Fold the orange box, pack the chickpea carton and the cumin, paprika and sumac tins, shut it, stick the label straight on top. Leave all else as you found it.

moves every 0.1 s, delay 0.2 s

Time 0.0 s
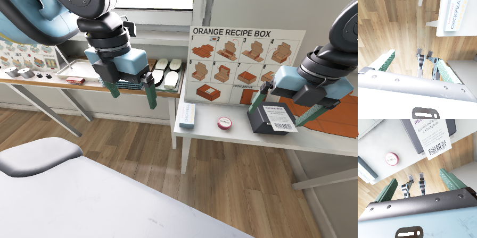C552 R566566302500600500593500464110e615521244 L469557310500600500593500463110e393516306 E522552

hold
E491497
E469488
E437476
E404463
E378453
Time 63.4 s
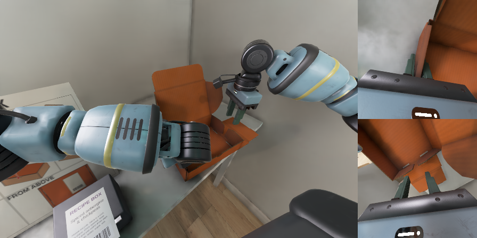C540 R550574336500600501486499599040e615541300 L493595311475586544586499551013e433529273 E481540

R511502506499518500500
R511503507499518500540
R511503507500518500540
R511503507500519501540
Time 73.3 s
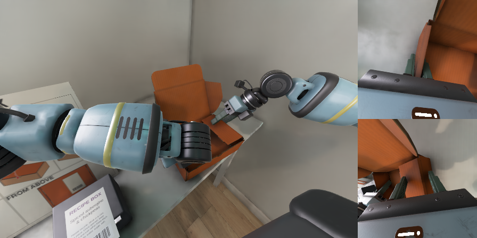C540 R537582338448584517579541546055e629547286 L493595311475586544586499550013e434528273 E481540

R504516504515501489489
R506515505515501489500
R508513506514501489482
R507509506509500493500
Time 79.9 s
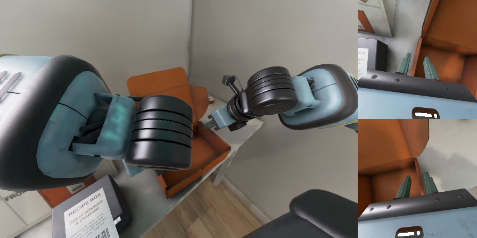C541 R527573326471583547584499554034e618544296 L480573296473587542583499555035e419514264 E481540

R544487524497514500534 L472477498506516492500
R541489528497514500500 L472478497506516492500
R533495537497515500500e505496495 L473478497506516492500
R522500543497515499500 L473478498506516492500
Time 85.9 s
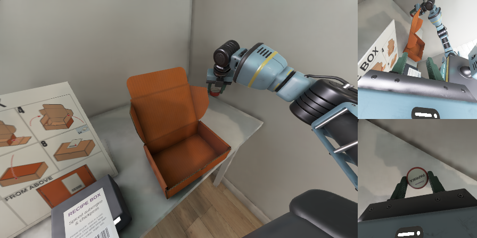C541 R546575391507591541599500484053e590541312 L419521286582542540557450435050e363538199 E481540

R505491450499491500500e536498481
R504491450499491500500e532497481
R504491450499491500500e529497481
R504491449499490501500e527497480
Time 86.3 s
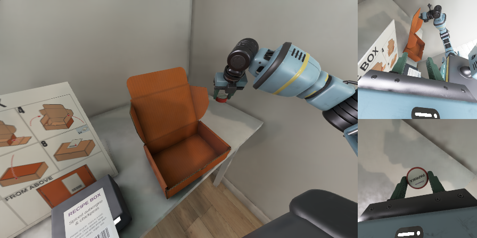C541 R549572369502591541600500497053e607542304 L419521286582542540557450435050e363538199 E481540

R499491450499490501500e523498482
R492493450499490500500e516498487
R482495454499490500500e504496496
R470497460499489500500
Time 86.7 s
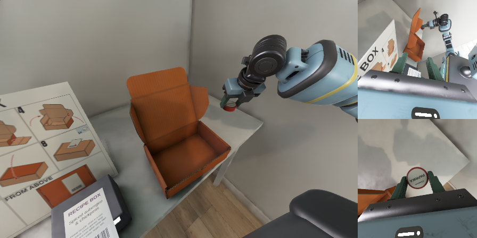C541 R549568350496591541599500510053e619541296 L419521286582542540557451435050e363538199 E481540

R461500466500489500500
R455501472500490500500
R453502475499491500500
R453502475499491500500e465494522
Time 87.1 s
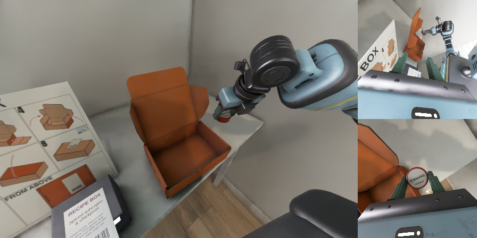C541 R536567330489591540596500528053e617540298 L419521286582542540557450435050e363538199 E481540

R454503475500490500500
R454503475500490500500
R454504475500491501500
R453503476500491501500
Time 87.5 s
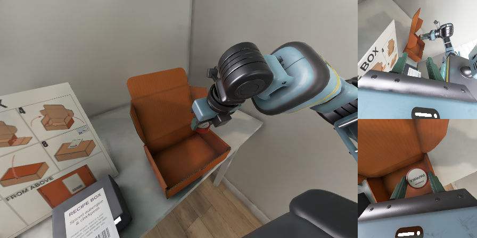C541 R515569319484591537591499541053e601538308 L419521286582542540557451435050e363538199 E481540

R454507479499492500500e455499512
R456516485499494500500e455503508
R465527492e466511505
R481538499
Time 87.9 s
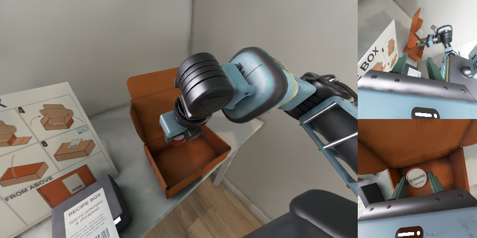C541 R495571309479592534585500552053e580538314 L419521286582542540557450435050e363538199 E481540

R495542503
R500538502
R501530500
R500518500501500500500
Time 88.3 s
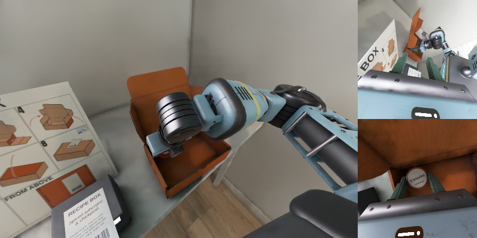C541 R488587309479592534585500553053e572545315 L419521286582542540557450435050e363538199 E481540

R501509500
hold
R500501500500500500512
hold
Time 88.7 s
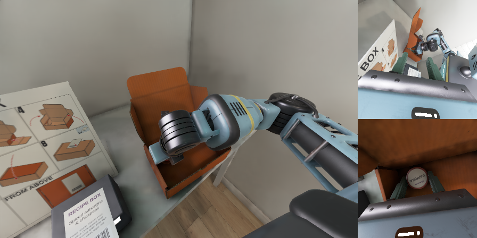C541 R488594309478591535585500553053e572551315 L419521286582542540557451435050e363538199 E481540

hold
hold
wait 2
R500489500
R500467500e500479502
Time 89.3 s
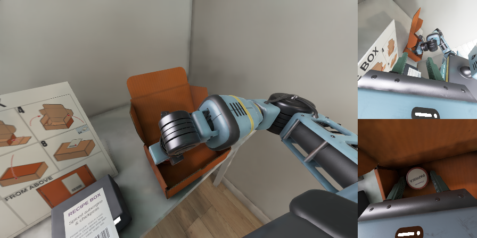C541 R488594309479591534585500553065e572551315 L419521286582542540557450435050e363538199 E481540

R502451497e500470502
R506448490e498469500
R501453485499500500525e490472499
R483460485e474473499
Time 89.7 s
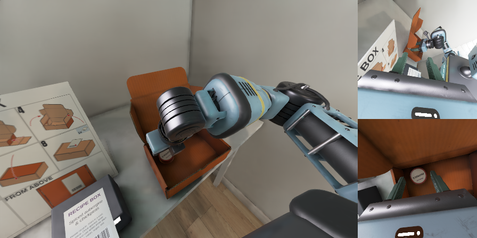C541 R489579308478591535585500553065e572544316 L419521286582542540557450435050e363538199 E481540

R465469486e462466496 Le499500500
R455480485e454469494
R461488486e460483493
R480495493e479494496
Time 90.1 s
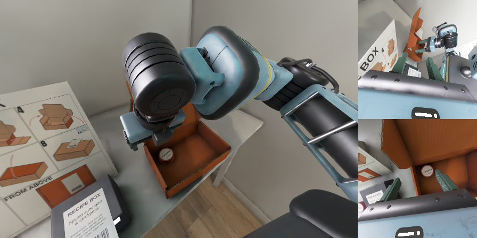C541 R482564302478592534585500553090e562530315 L419521286582542540557450435050e363538199 E481540

R495500499e495499499
hold
hold
R500500500 B497502497
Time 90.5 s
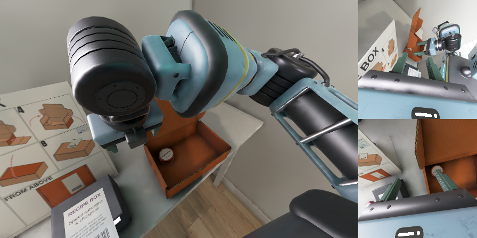C541 R471561298479592534585500553090e551525313 L419521286582542540557450435050e363538199 E481540

B487508489
B475516480
B469521475
B472518477
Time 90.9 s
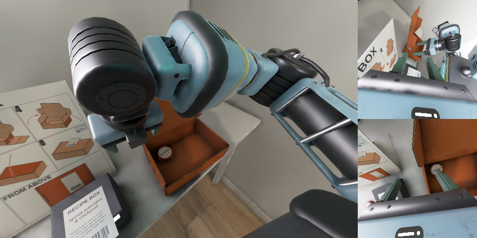C541 R471561298478592533585500553090e551525312 L419521286582542540557450435050e363537198 E481540

B484510487
B496504497
B500504501
B498509500
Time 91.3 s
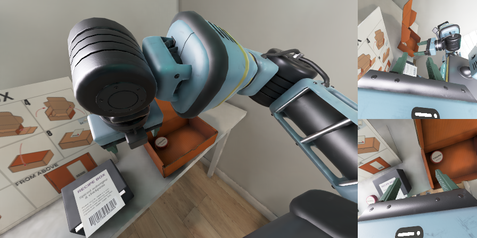C540 R471561298478591534585500553090e552525314 L419521286582542540557451435050e363538200 E481540

B495514500
B492519500
B490523500
B489527500
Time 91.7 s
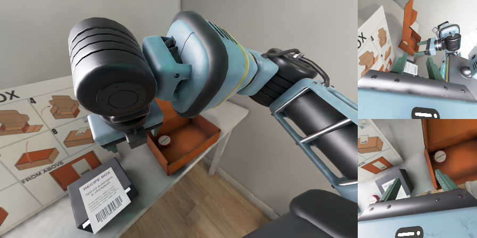C541 R471561298478592534585500553090e551525313 L419521286582542540557450435050e363538199 E481540

B488529500
B486532500
B485534500
B485536500
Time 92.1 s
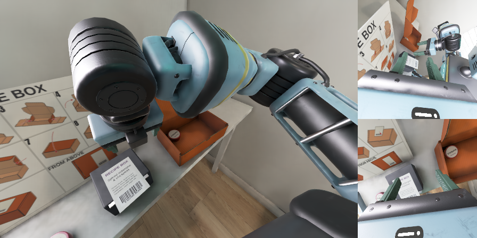C541 R471561298478592534585500553090e553525314 L419521286582542540557450435050e364538200 E481540

B485537500
B485537500
B485536500
B485535500
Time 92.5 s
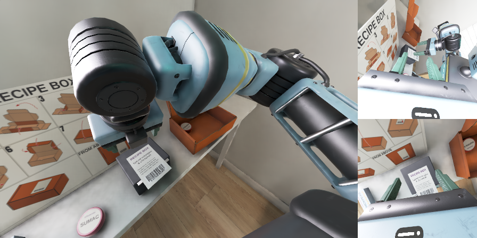C541 R471561298478592534585500553090e553525314 L419521286582542540557450435050e365538200 E481540

B486534500
B487533500
B488530500
B489527500
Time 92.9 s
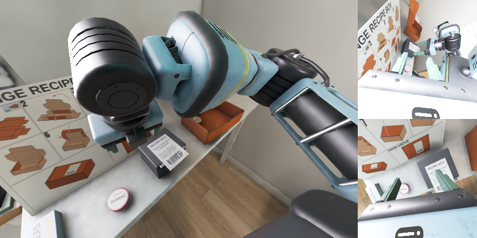C541 R471561298478592534585500553090e553525314 L419521286582542540557451435050e364538200 E481540

B490523500
B492519500
B494515500
B495511500
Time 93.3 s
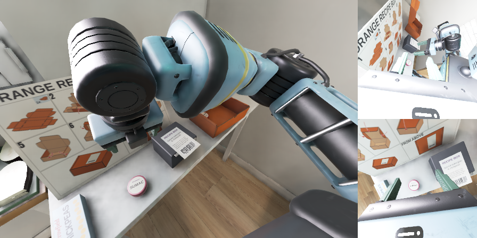C541 R471561298479592534585500553090e552525314 L419521286582542540557450435050e364538200 E481540

B497507500
hold
hold
hold
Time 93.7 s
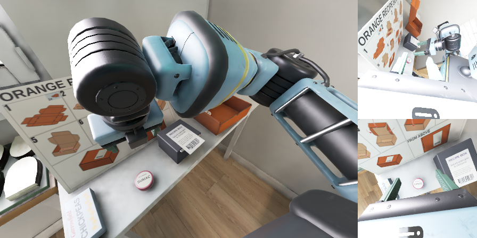C541 R471561298479592534585500553090e552525313 L419521286582542540557451435050e363538199 E481540

hold
hold
E504501
E523501
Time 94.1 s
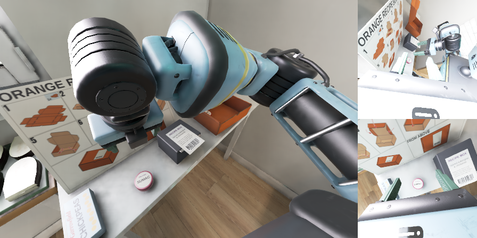C541 R471561298478592534585500553090e552525313 L419521286582542540557450435050e363538199 E481540

E550502
E570503
E570503
E548502
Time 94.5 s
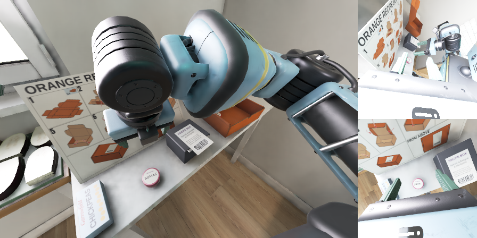C541 R477561300481592536589500546090e558525308 L424521292585542533552450430050e361538210 E486541

hold
hold
hold
hold
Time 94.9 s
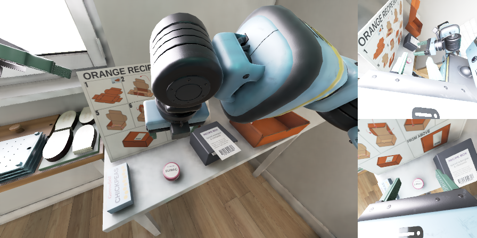C541 R495561304490592539597500524090e576525292 L442520309590542512534450420050e361537244 E499541

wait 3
Re498507502
Re496514503
Re495518504
R490504494500499500500 L496511502
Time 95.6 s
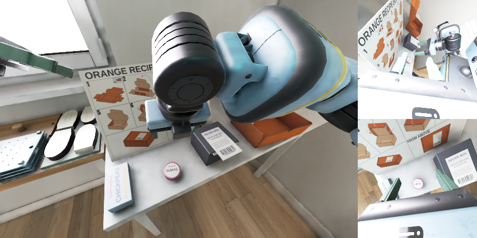C541 R496561304491592539597500523090e576526292 L442520309590542511533450420050e361537245 E500541

R472513485500496500500e475496502 L489533505
R458515478501494500500 L483544507500499500500
R455517475500494500500 L481549506
R456518476500494500500 L482549507500499500500
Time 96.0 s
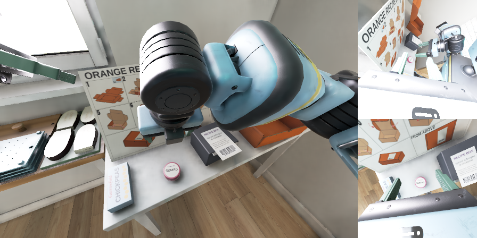C542 R490563301489592539597500526090e570530293 L440527310590542511533451420050e360539243 E500541

R456518477500494500500 L483549508
R455518476500494500500 L483548508
R456517475500493500500 L483548507500499500500
R466513481500495501500 L486537505
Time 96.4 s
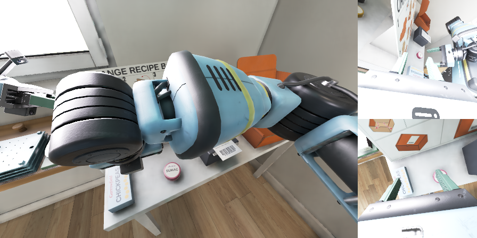C541 R471571290486592538594500534090e551532293 L432549314590542512534450420050e357545237 E500541

R484506491 L493517502
R498501499 L499503501
hold
hold
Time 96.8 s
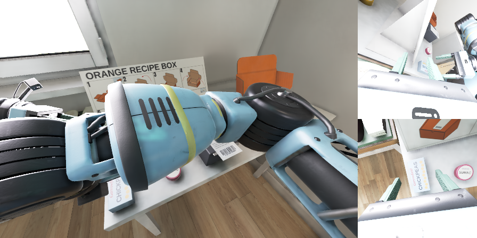C541 R457577282484592537592500540090e538534290 L427564316590541513534450420050e357549235 E500541

hold
hold
R501499501 L501499500
hold
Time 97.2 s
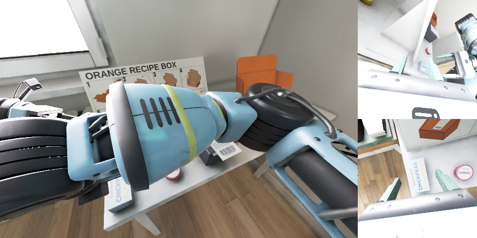C541 R457577282483591537591500540090e538535290 L427564316590542513535450420050e357549235 E500541

hold
hold
R500515500501499500500 L519509502499500501490e502500507
R499530500 L535517504499500501480e505502515
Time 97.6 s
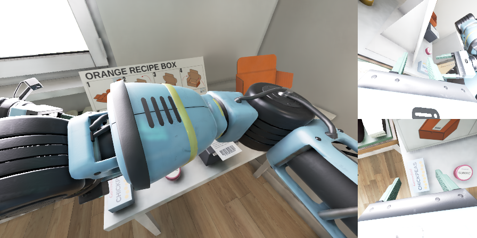C541 R457577282483591537591500540090e538535290 L427563316590542513535450420050e357549235 E500541

R500536500 L534516505
R500534499 L523511503500500500470
R500524499 L512506501
R500512500
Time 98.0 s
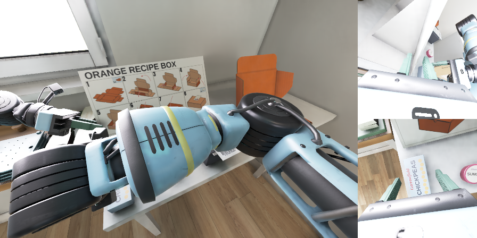C542 R457588282483591537591500541090e538540290 L439569318590543513535450421023e359549239 E500541

hold
hold
hold
R500500500500500500465
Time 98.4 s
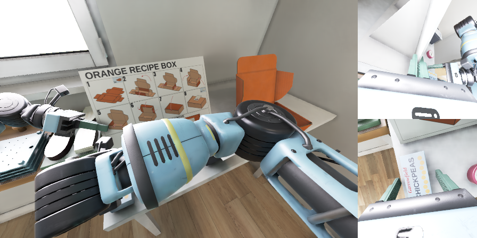C541 R457593282483591537591500541090e538544291 L441570318590543513535451420003e359550241 E500541

hold
R500501500
hold
hold
hold
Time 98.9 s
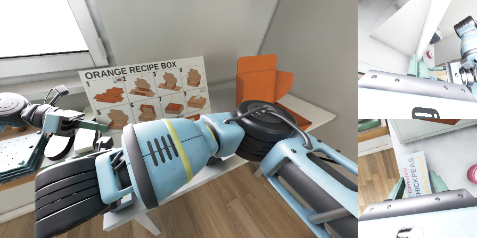C541 R457593282483591537591500541057e538544291 L441570318590543513535451420003e359550241 E500541

hold
R500501500
hold
R500502500
R500495500
R500484500
R499468500
R500455500
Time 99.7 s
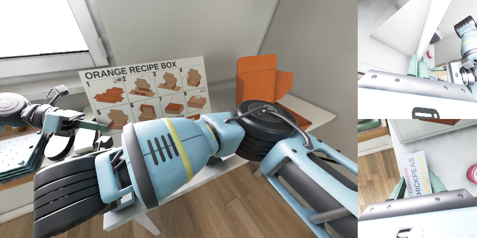C541 R457593282483591537591500541057e538544291 L441570318590543513535451420003e359550241 E500541

R500461499
R500481499
hold
hold
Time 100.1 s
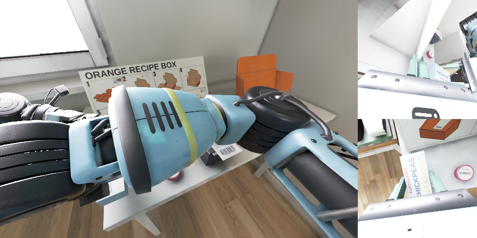C541 R457576282483591537591500541057e538536290 L441570318590543513535451420003e359550241 E500541

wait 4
L499501500
hold
hold
R521496508e520496505 L507501509
R543492516500501500500e543496510 L514501518
R553490520e552496509 L519501522
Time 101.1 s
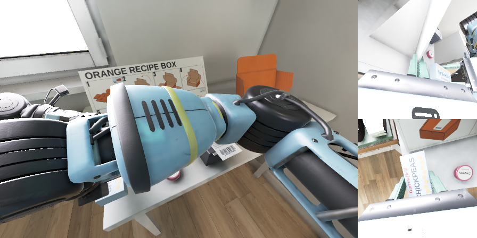C541 R458576282483591537591500541057e538536290 L441570318590543513535451420003e359550241 E500541

R552490519500501500500 L519501521
R550489517 L518501519
R551490518500502499500 L519501519
R552491519 L523501519
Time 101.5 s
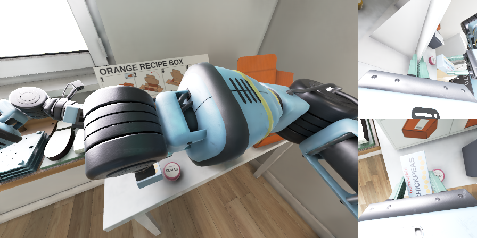C541 R480572291483591538592500540057e559534294 L448570327590542513535450420003e364552250 E500541

R551492518 L527501519
R551493518500501500500e554500486 L530501517
R551494518 L532501515500500500500
R551493518500502500500 L533501514
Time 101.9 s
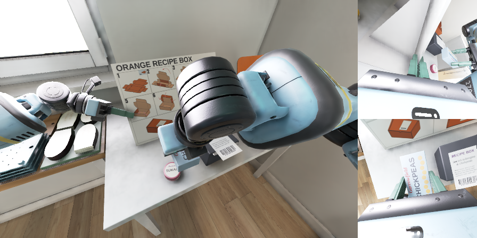C541 R502568299484591538592500539057e582536292 L459570336590542513535450421003e371554260 E500541

R551494518 L533501514e521499522
R551495518 L534501515e523497523
R551497519500501499500 L534501515
R550498519 L534501514
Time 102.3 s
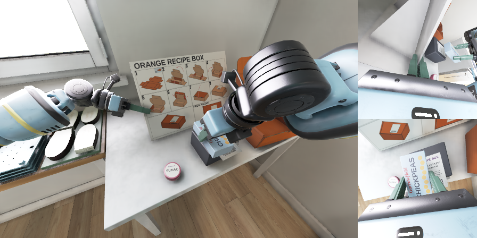C541 R525566307485591538593500537057e605537283 L473570342589543514536451421003e379554270 E500541

R550498521500502500500 L534500514
R550499522e529503471 L534500514
R550500522500501500500e525502472 L533499514
R550500523500501500500e520502475 L533499514
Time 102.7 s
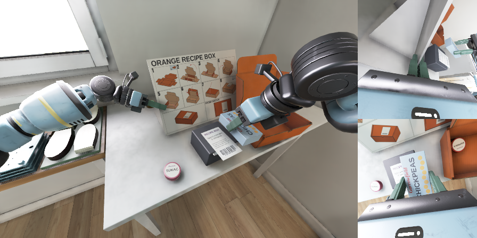C541 R547565316486591538594500535057e622540270 L487570348589543513536451421003e390553279 E500541

R548501523500502500500e516504479 L530499513
R549502523e514503480 L518499508
R548502522500501499500e510502485 L505500502500500499537
R549501523e509501486
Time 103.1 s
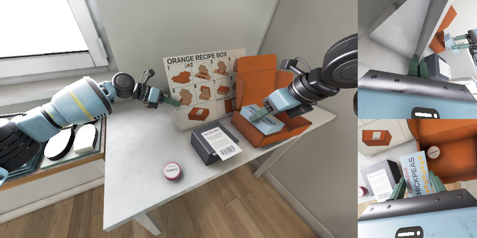C541 R568565326486591538594500533057e631541259 L501570354589543513536450421003e403553286 E500541

R548502523500501500500e506501490 L498499499500500499540
R549501523500502500500 L488493499
R548504524 L477490497
R541512527 L471488496e480492492
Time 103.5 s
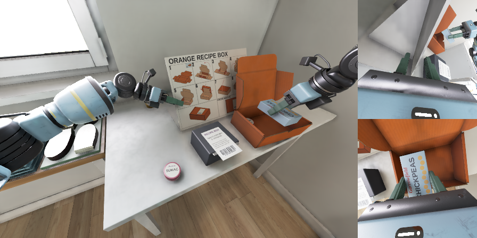C541 R587566335487591538595500533057e635542253 L501570354590542513535450421038e404553287 E500541

R532521529 L472487497500499501533
R519534519 L473492501499494505500
R506543507 L474497506498488508500
R500542500 L475500510497484510500
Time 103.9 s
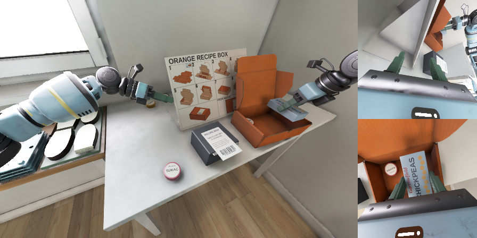C541 R607573348487592538595500531057e634544255 L489565353589544515538451422070e396550283 E500541

R499534499e502509496 L476502514497484511500
R499522500e502502496 L480504517498485510500
R499512500e501502498 L483506519498484510500
R499504500 L486507519498484511500
